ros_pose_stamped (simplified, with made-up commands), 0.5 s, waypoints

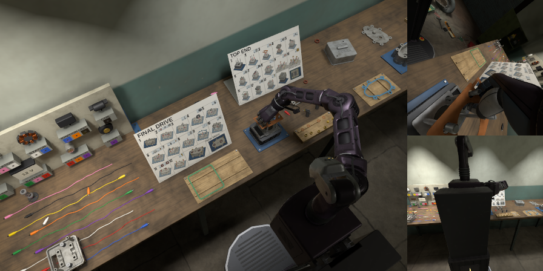R 534 -249 154, 21 -5 -98, -11 99 -8, 3, tips 12 32 104, 17 48 106, 4 47 104, -11 47 102, -24 45 92. Base. Camera 8 327 1407, 43 -20 -88, -51 -86 -5
pose: {position: {x: 0.5343, y: -0.2494, z: 0.1544}, orientation: {x: -0.060, y: 0.992, z: -0.033, w: 0.106}}
gripper: {position: 0.0029}
thumb: {thumb_x: 0.0125, thumb_y: 0.0322, thumb_z: 0.1037}
index: {index_x: 0.0175, index_y: 0.0483, index_z: 0.1057}
middle: {middle_x: 0.0036, middle_y: 0.0471, middle_z: 0.1043}
ring: {ring_x: -0.0105, ring_y: 0.0474, ring_z: 0.1020}
little: {little_x: -0.0236, little_y: 0.0452, little_z: 0.0919}
base: {forward: 0.0000, left: 0.0000, turn_left: 0.000}

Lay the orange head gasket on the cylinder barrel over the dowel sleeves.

pose: {position: {x: 0.5328, y: -0.2608, z: 0.1380}, orientation: {x: -0.040, y: 0.991, z: -0.117, w: 0.057}}
gripper: {position: 0.0651}
thumb: {thumb_x: 0.0124, thumb_y: 0.0020, thumb_z: 0.1042}
index: {index_x: 0.0175, index_y: 0.0822, index_z: 0.1035}
middle: {middle_x: 0.0036, middle_y: 0.0783, middle_z: 0.1047}
ring: {ring_x: -0.0103, ring_y: 0.0845, ring_z: 0.0996}
little: {little_x: -0.0216, little_y: 0.0813, little_z: 0.0893}
base: {forward: 0.0001, left: 0.0000, turn_left: 0.000}
